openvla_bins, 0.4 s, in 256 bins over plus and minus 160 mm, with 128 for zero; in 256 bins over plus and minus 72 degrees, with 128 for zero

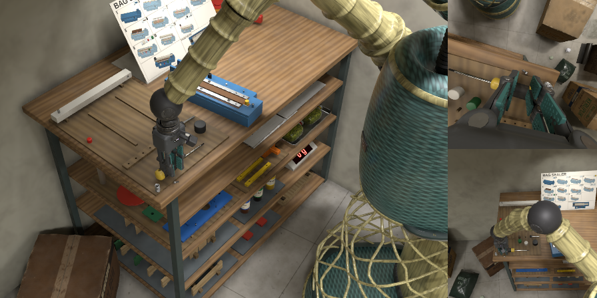R -151 46 1678, 0 71 70, -65 53 -54, 26. Base. Camera 1276, 0 -71 -70

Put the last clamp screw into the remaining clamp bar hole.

146 144 122 128 127 127 58 128 128 128
